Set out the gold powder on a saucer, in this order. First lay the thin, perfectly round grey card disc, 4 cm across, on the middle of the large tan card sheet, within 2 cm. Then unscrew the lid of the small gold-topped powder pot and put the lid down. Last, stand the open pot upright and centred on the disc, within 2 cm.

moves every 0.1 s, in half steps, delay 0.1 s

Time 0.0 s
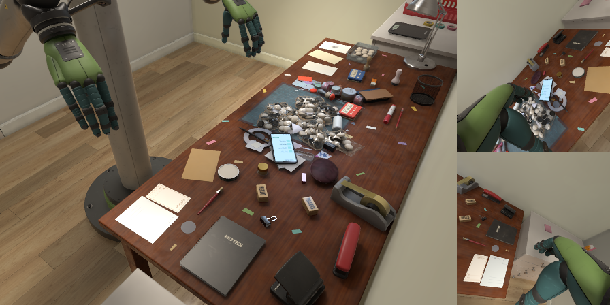C540 R437586386500600500561500421096t515488623i521606624m504606625r487607622l472604602e359581442 L504597484500600500439500579096t515512623i521394624m504394625r487393622l472396602e483585580

hold
Rt507504501i500503499m500501500
Rt537527501i501509496m500509499r500504499
Rt558557487i503525486m500522495r499513495l497504497
Rt550582467i505530479m500539482r497528485l494509493
Rt510587453i505528478m500535479r496531480l490516486
Rt485561464i503516485r496521484l491516485
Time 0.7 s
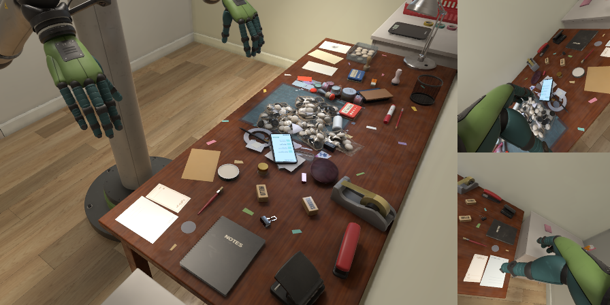C540 R437586386500600500561500421064t579555603i525631610m504638615r486628612l468608600e359581442 L504597484500600500439500579096t515512623i521394624m504394625r487393622l472396602e483585580

Rt480532481i501505495l494508492
Rt489511494i500501499m501500501r499502498
Rt496497506i501490509m501476517r500489509l499499500
Rt491489513i502485513m501419517r503442521l503475513
Rt483483516i502473518m501394476r507403494l511434504
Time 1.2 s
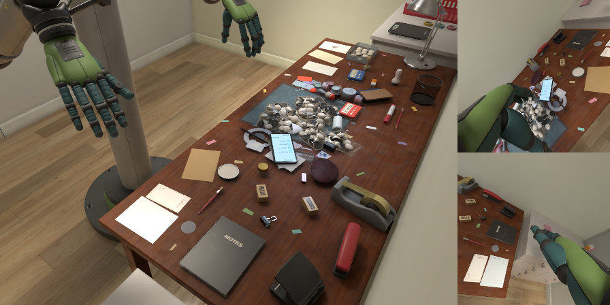C540 R437586386500600500561500421022t559598580i527636605m505636616r483635607l461616593e359581442 L504597484500600500439500579096t515512623i521394624m504394625r487393622l472396602e483585580

Rt475483512m501421445r507413452l516423471
Rm501469446r506455440l511450450
Ri500494503r501492462l506485460
Rt493494496m500500491l503501484
Rt502492498r500501496l501501495
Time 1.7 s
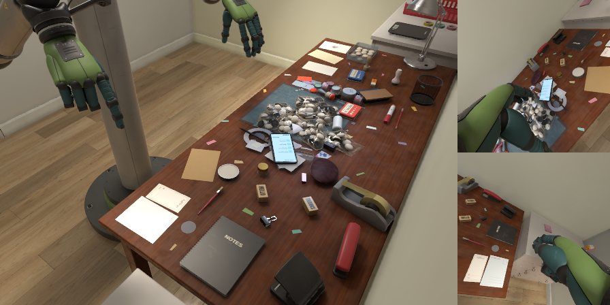C540 R437586386500600500561500421000t532585595i529611621m506540566r490537561l477537557e359581442 L504597484500600500439500579096t515512623i521394624m504394625r487393622l472396602e483585580

R504514501499500498500t500497500
R513536501497498497500t500497500r500500499l500500499
R523562500493496496500
R531582500490494492500
R534592501491494490500
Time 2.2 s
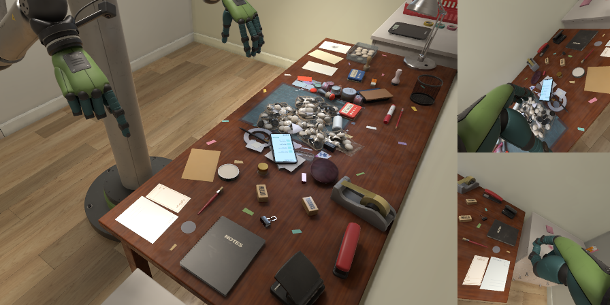C540 R441596385503600496563495422000t533578594i529610622m506540564r490538559l478537554e357584447 L504597484500600500439500579096t515512623i521394624m504394625r487393622l472396602e483585580

R534596501491494490500
R535598501489494490500
R535596501489494490500
R535598501489494490500
R535596499489494490500
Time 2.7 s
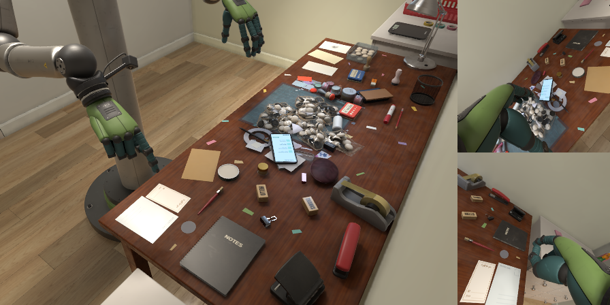C540 R451622385512599488566484427000t533578594i529610622m506540564r490538559l478537554e358589456 L504597484500600500439500579096t515512623i521394624m504394625r487393622l472396602e483585580

R533596499489494490500e514502505
R531590498492494492500e517494493
R527584491492496494500e531494494
R525576487495498495500
R519566485
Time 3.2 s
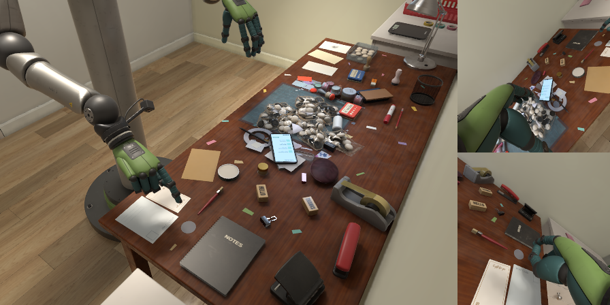C540 R459646384519596481569474432000t533578594i529610622m506540564r490538559l478537554e366588455 L504597484500600500439500579096t515512623i521394624m504394625r487393622l472396602e483585580

R514550484
R510530489
R505512497
hold
hold
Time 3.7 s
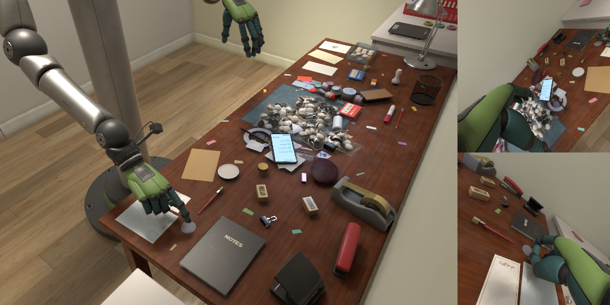C540 R462656381519596481568473432000t533578594i529610622m506540564r490538559l478537554e373586454 L504597484500600500439500579096t515512623i521394624m504394625r487393622l472396602e483585580

R498504501
R500514500
R502522499
R504524501
R502522499
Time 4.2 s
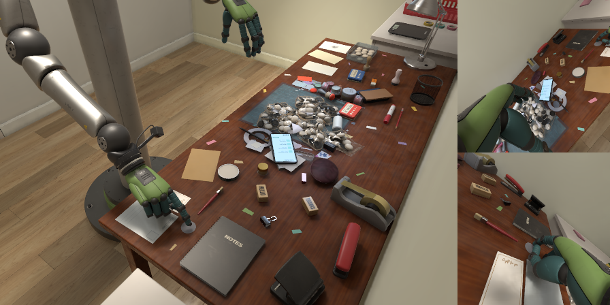C540 R463660381519596481568473432000t533578594i529610622m506540564r490538559l478537554e376585454 L504597484500600500439500579096t515512623i521394624m504394625r487393622l472396602e483585581

R500514500
R500506500
hold
R500502500
hold
R499504502500500500500i500499500
R497504511
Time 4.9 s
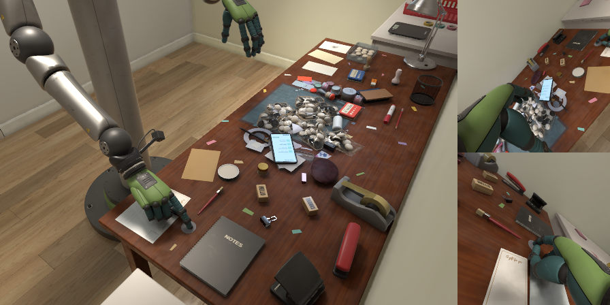C540 R463662381520596481568472432000t533578594i529611621m506540564r490538559l478537554e377584454 L504597484500600500439500579096t515512623i521394624m504394625r487393622l472396602e483585581

R497502521
R497502526i500498501
R497502526i500497501
R496502524
R497502526
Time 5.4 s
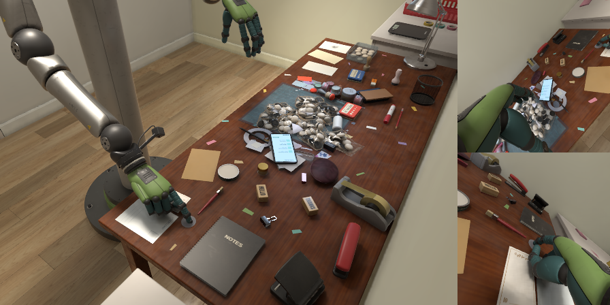C540 R462662387520596481568472432000t533578594i529611621m506540564r490538559l478537554e374588460 L504597484500600500439500579096t515512623i521394624m504394625r487393622l472396602e483585580

R499502525i500496501
R499504521
R501504512
R502502506i500496502
hold
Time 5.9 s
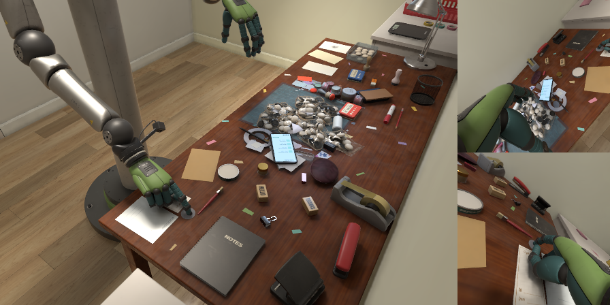C540 R462662391520596480568472432000t533578594i528611621m506540564r490538559l478537554e372590464 L504597484500600500439500579096t515512623i521394624m504394625r487393622l472396602e483585580

hold
R503504503i501496501
R508504512i501496501
R513502524
R514502527
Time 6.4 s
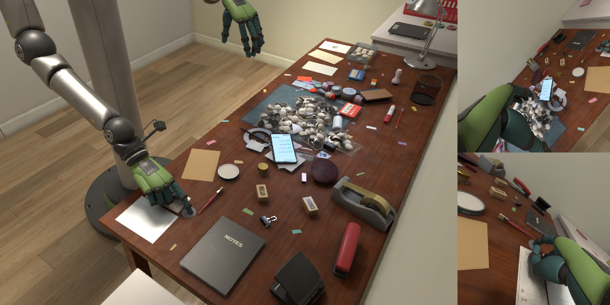C540 R463662393520596480568472432000t533578594i529610621m506540564r490538559l478537554e373591466 L504597484500600500439500579096t515512623i521394624m504394625r487393622l472396602e483585581

R516504529
R516504529
R518502528
R516504527i500497502
R514504527
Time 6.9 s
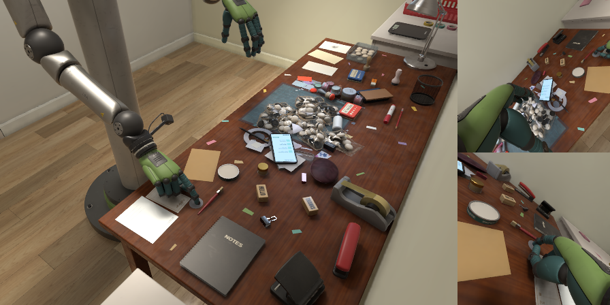C540 R467662401520596480568472432000t533578594i529609621m506540564r490538559l478537554e376592472 L504597484500600500439500579096t515512623i521394624m504394625r487393622l472396602e483585580

R510504530
R504502532i500497501
R496502530i501498501
R486504526
R482504524
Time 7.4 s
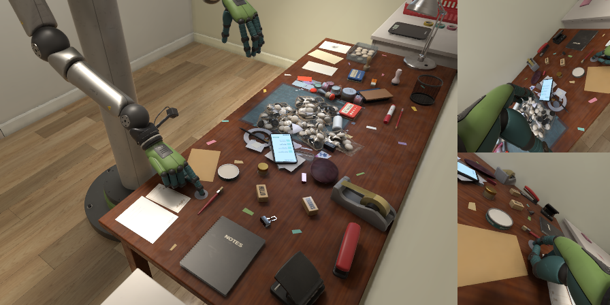C540 R468662408520596480568472432000t533578594i529611621m506540564r490538559l478537554e375594479 L504597484500600500439500579096t515512623i521394624m504394625r487393622l472396602e483585580

R477502523i500498501
R477502521
R480504518i499497501
R489502511i499496501
hold
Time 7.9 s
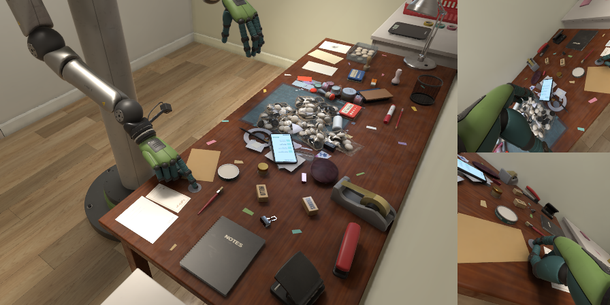C540 R462662414520596480568472432000t533578594i530612621m506540564r490538559l478537554e369596484 L504597484500600500439500579096t515512623i521394624m504394625r487393622l472396602e483585580

R500502500i499497500
Ri499496501
R500498500i499494501
R501476498501498502500e483500482
R505460497499494502500i499495501e470500465
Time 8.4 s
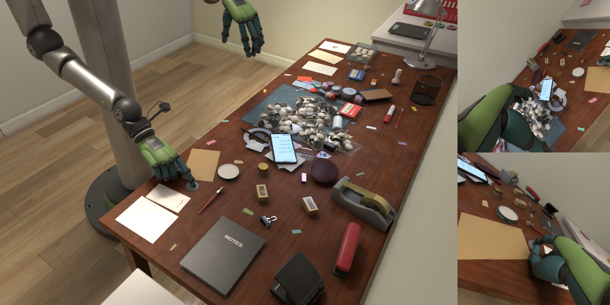C540 R462660414519596481569473433000t533578594i528607622m506540564r490538559l478537554e367596483 L504597484500600500439500579096t515512623i521394624m504394625r487393622l472396602e483585580

R512462491498484507500i500501500e474494441
R518474489499474511500e484486424
R521482484499470513500i500503500e492480415
R519486485499468513500i500503500e498474418
R519486485499468513500e504470422
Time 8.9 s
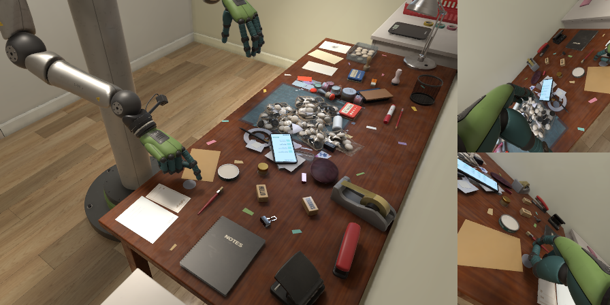C540 R467653411514597482584479450000t533578594i528609622m506540564r490538559l478537554e363592464 L504597484500600500439500579096t515512623i521394624m504394625r487393622l472396602e483585581

R519486487497470513500e509468425
R521484486497470513500e515466434
R519486485499470513500e522466444
R519486485499470513500e526466450
R521486486499470513500
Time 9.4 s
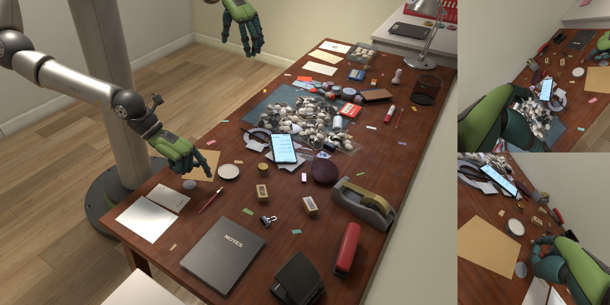C540 R471650407507598483597490477000t533578594i528610622m506540564r490538559l478537554e368583448 L504597484500600500439500579096t515512623i521394624m504394625r487393622l472396602e483585580

R521484486499470513500
R517486487499472511500
R514488490498478509500
R511492493500484506500
hold
